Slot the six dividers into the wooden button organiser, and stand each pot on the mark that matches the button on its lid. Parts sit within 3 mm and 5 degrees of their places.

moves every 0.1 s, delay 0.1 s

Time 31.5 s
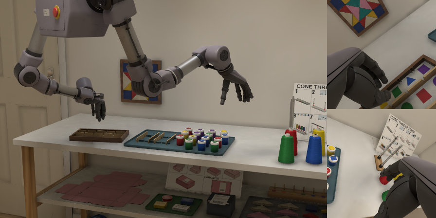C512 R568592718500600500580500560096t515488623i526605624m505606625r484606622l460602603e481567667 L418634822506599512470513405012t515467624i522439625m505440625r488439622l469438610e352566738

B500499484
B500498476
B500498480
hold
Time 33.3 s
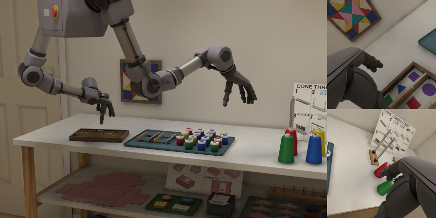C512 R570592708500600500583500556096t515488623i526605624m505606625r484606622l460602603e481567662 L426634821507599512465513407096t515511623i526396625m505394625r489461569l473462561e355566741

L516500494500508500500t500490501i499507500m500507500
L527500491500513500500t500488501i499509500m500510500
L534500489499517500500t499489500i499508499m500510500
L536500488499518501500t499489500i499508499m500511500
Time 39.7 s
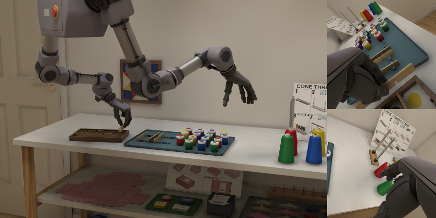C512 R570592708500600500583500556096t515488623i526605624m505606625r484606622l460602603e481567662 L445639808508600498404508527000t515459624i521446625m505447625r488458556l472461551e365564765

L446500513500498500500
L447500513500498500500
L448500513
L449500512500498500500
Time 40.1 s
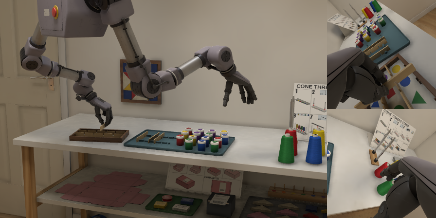C512 R570592708500600500583500556096t515488623i526605624m505606625r484606622l460602603e481567662 L421639814508600498403508524000t515459624i521446625m505447625r488458556l472461551e346551774

L455500511
L465505508499499500500
L479511505499499500500
L490512501
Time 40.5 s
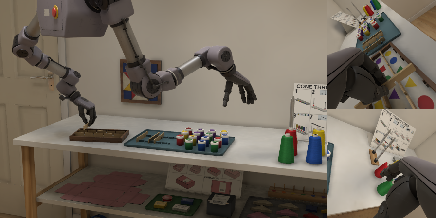C512 R570592708500600500583500556096t515488623i526605624m505606625r484606622l460602603e481567662 L401640819508600499403508522000t515459624i521446625m505447625r488458556l472461551e338539780

hold
hold
L500500501
hold
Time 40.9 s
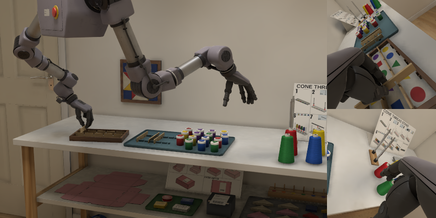C512 R570592708500600500583500556096t515488623i526605624m505606625r484606622l460602603e481567662 L399643819508600498403509521000t515459624i521446625m505447625r488458556l472461551e339541780

hold
L500501499501500500500
L500503499502500499500
L500505500
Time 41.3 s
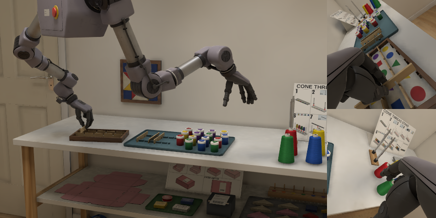C512 R570592708500600500583500556096t515488623i526605624m505606625r484606622l460602603e481567662 L398644819509600499403509521000t515459624i521446625m505447625r488458556l472461551e339541779

L500506500
L500506500
L500505500
L500505500
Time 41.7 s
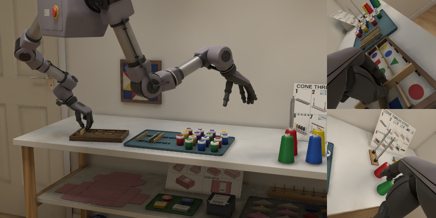C512 R570592708500600500583500556096t515488623i526605624m505606625r484606622l460602603e481567662 L398646819509600500403509521000t515459624i521446625m505447625r488458556l472461551e341543778

L500506500
L500506500
L500505500
L500505500
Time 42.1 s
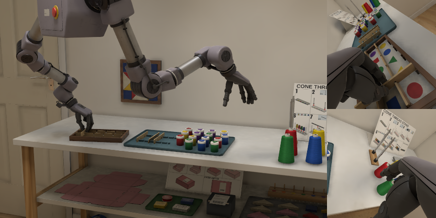C512 R570592708500600500583500556096t515488623i526605624m505606625r484606622l460602603e481567662 L399648819509600500403509521000t515459624i521446625m505447625r488458556l472461551e342546778

L500505500
L500506500
L500506500
L500504500
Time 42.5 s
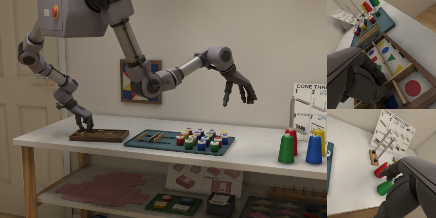C512 R570592708500600500583500556096t515488623i526605624m505606625r484606622l460602603e481567662 L399651819509600500403509521000t515459624i521446625m505447625r488458556l472461551e344548777

hold
L500502500
hold
hold
L500500500
hold
hold
hold
L500500500
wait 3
Lt504475489i499514494m500513493r500499500l500499500
Lt501492497i500504498m500504498r500499500l500499500
Lt500501500i500499500m500499500r500501500l500501500
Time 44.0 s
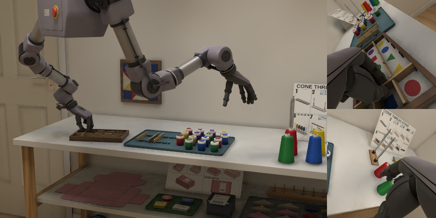C512 R570592708500600500583500556096t515488623i526605624m505606625r484606622l460602603e481567662 L399651819509600500403509521000t515459624i521446625m505447625r488457556l472460551e345548777

Lr500501500l500501500
hold
Lt500500499i500499500m500499500
Lt500503500i500497500m500497500
Lt500506500i501494500m500493500r500501503l500501503
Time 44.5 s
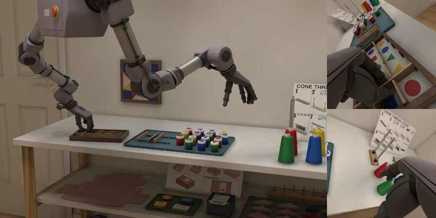C512 R570592708500600500583500556096t515488623i526605624m505606625r484606622l460602603e481567662 L399651819509600500403509521003t515462624i521444625m505444626r488458556l472461551e345548777

Lm500495499r500501505l500501505
Lt500503500i500498500r500502506l500501506
L500498500r500501506l500501505
L500488500r500500505
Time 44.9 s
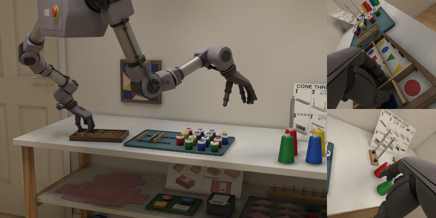C512 R570592708500600500583500556096t515488623i526605624m505606625r484606622l460602603e481567662 L399651819509600500403509521013t515467624i522439625m505439625r489460561l473462557e345548777

L501479500l500500502
L508477499r500500502
L519480496
L534488492500501500500
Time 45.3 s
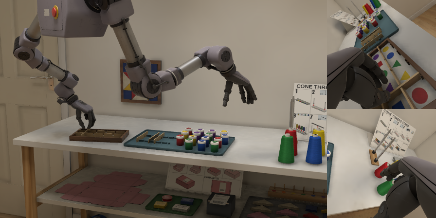C512 R570592708500600500583500556096t515488623i526605624m505606625r484606622l460602603e481567662 L401643819509600500403509521013t515467624i522439625m505439625r489460566l473462559e340542779

L545495489500502500500
L551498488500503499500
L553499489500503500500
L552500489500502500500
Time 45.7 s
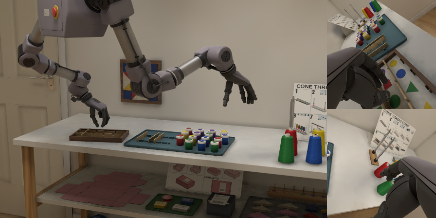C512 R570592708500600500583500556096t515488623i526605624m505606625r484606622l460602603e481567662 L421640814509600499404509525013t515467624i522439625m505439625r489460566l473462559e345550774

L554500489500502500500
L553500489500502500500
L552500489500502500500
L552500488499502500500
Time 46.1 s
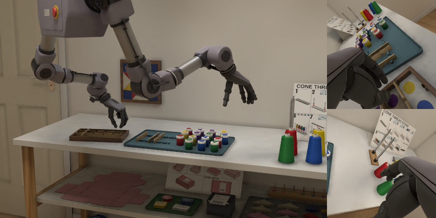C512 R570592708500600500583500556096t515488623i526605624m505606625r484606622l460602603e481567662 L444640809509600499404509527013t515467624i522439625m505439625r489460566l473462559e362563767

L553500488499502500500
L553499489500502500500
L551499489500503500500
L551500489
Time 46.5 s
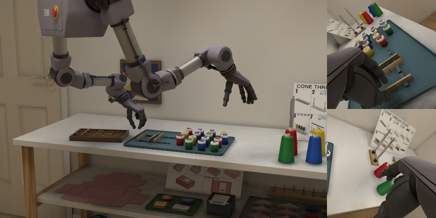C512 R570592708500600500583500556096t515488623i526605624m505606625r484606622l460602603e481567663 L468640804509600497405509531013t515467624i522439625m505439625r489460566l473462559e385570761

L549500489500502501500
L543502490
L534505493501501500500
L521513496500501500500
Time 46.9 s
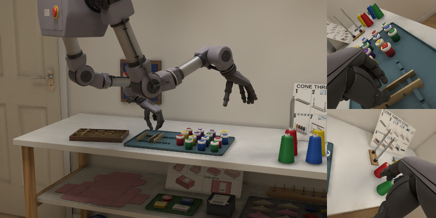C512 R570592708500600500583500556096t515488623i526605624m505606625r484606622l460602603e481567662 L488641800508600497406508533013t515467624i522439625m505439625r489460566l473462559e406569759

L510517498500501500500
L503510499
hold
hold
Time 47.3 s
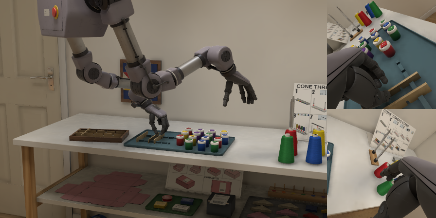C512 R570592708500600500583500556096t515488623i526605624m505606625r484606622l460602603e481567662 L492646798508600497407508534013t515467624i522439625m505439625r489460566l473462559e415567760

hold
L500507501
L500513501
L500513501
L499511500
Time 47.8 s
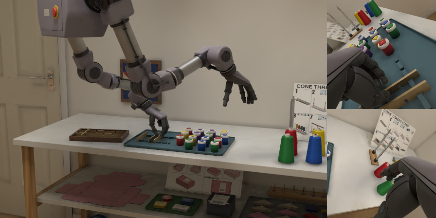C512 R570592708500600500583500556096t515488623i526605624m505606625r484606622l460602603e481567662 L492649799508600497407508534013t515467624i522439625m505439625r489460566l473462559e416566761

hold
L500502500
hold
Lt500499500i500501500m500501500
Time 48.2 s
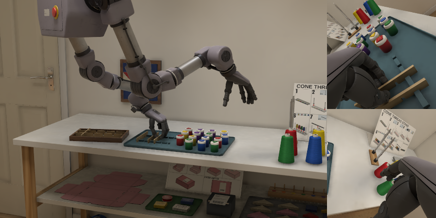C512 R570592708500600500583500556096t515488623i526605624m505606625r484606622l460602603e481567662 L492652799508600497406508534013t515467624i522439625m505439625r489460566l473462559e418565762

Lt500496500i500505500m500504500
hold
Lt500496500i500505500m500504500
Lt500496500i500505500m500504500
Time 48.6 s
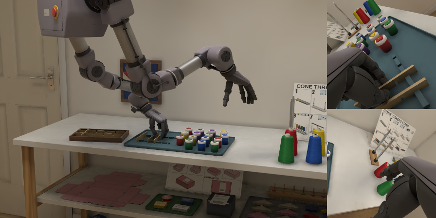C512 R570592708500600500583500556096t515488623i526605624m505606625r484606622l460602603e481567662 L492652799508600497406508534006t515464624i521443625m505442625r489460566l473462559e418565762

Lt500496500i500505500m500504500
Lt500499500i500502500m500504500
Lt501494498i500505498m500502499
Lt503480491i499511495m500508495r500500498l500500498
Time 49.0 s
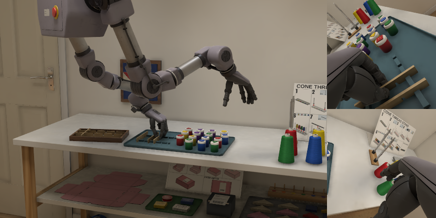C512 R570592708500600500583500556096t515488623i526605624m505606625r484606622l460602603e481567662 L492652799508600497406508534001t515462625i521446626m505446625r489460566l473462559e418565762

Lt505467484i499517492m500513492r500500497
L500498500t505465481i498519491m500516491r500500497l500500497
L500487500i498520490r500500497
L499477500r500500497l500500498
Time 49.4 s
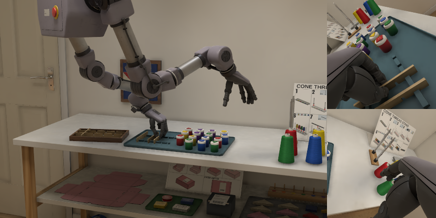C512 R570592708500600500583500556096t515488623i526605624m505606625r484606622l460602603e481567662 L492652799508600497406508534000t514460624i521447625m505447624r489460563l473462557e418565762

L495475501r500500497l500500498
L489477503500499500500r500500497l500500498
L476485506
L463493508500498500500r500499498l500499498
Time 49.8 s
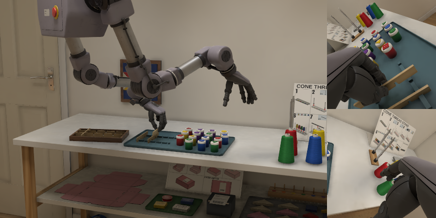C512 R570592708500600500583500556096t515488623i526605624m505606625r484606622l460602603e481567662 L490641799508600497406508534000t514459623i521447625m505447625r489460559l473462554e410569759

L453498510
L448500511500498500500
L447501513499497500500r500499499l500499498
L446501513499497499500
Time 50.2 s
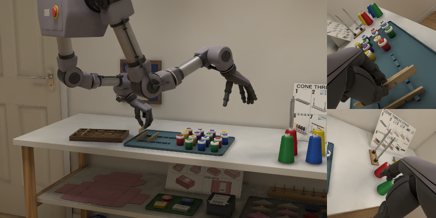C512 R570592708500600500583500556096t515488623i526605624m505606625r484606622l460602603e481567662 L471639804508600498405508531000t514459623i521447625m505447625r488459558l473461553e391571760

L448500512500497499500
L448500512t506467482r500499499l500499500
L447500512500498500500
L446500513500497500500
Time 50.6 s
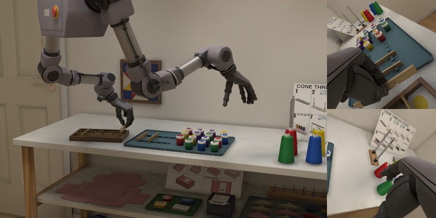C512 R570592708500600500583500556096t515488623i526605624m505606625r484606622l460602603e481567662 L448639809509600498404509527000t514459623i521447625m505447625r488458557l472460551e368565766

L447501512500497500500
L449501512500498500500
L454500511500498500500
L460502509500498500500
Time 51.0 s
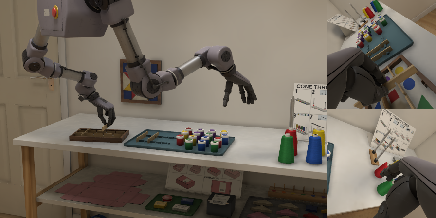C512 R570592708500600500583500556096t515488623i526605624m505606625r484606622l460602603e481567662 L424640814509600499403509523000t514459623i521447625m505447625r488457556l472460551e349553773

L473508505
L485512503499499500500
L495509501
L499503500500500501500
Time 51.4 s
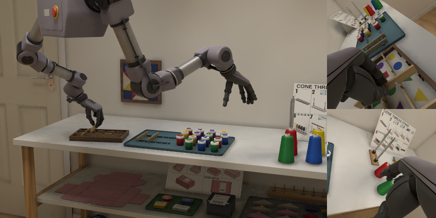C512 R570592708500600500583500556096t515488623i526605624m505606625r484606622l460602603e481567662 L411643817509600499403509521000t514459623i521447625m505447625r488457556l472460551e344547776

hold
hold
L500501500500499500500
L500503500500497499500
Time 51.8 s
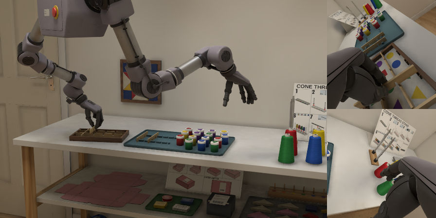C512 R570592708500600500583500556096t515488623i526605624m505606625r484606622l460602603e481567662 L411643817508600498403508521000t514459623i521447625m505447625r488457556l472460551e344548776

L499504500499495498500
L499505500
L500505500
L501506500
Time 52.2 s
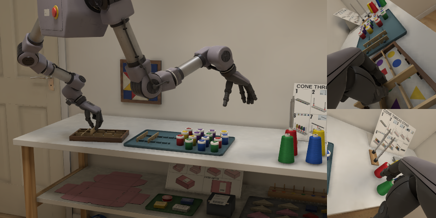C512 R570592708500600500583500556096t515488623i526605624m505606625r484606622l460602603e481567662 L411645817510599498402510516000t514459623i521447625m505447625r488457556l472460551e344549775

L500506500
L500505500
L500505500
L500506499
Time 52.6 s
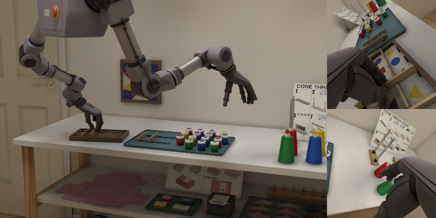C512 R570592708500600500583500556096t515488623i526605624m505606625r484606622l460602603e481567662 L411647818510599498402511516000t514459623i521447625m505447625r488457556l472460551e346550775

L500506499
L500507499
L500507500
L500506501
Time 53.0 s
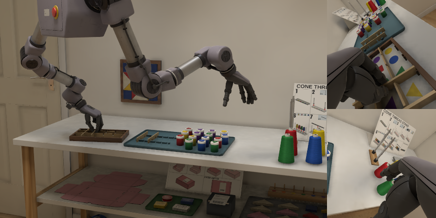C512 R570592708500600500583500556096t515488623i526605624m505606625r484606622l460602603e481567662 L411650817510599498402511516000t514459623i521447625m505447625r488457556l472460551e348552774

L500505500
hold
hold
L500500500
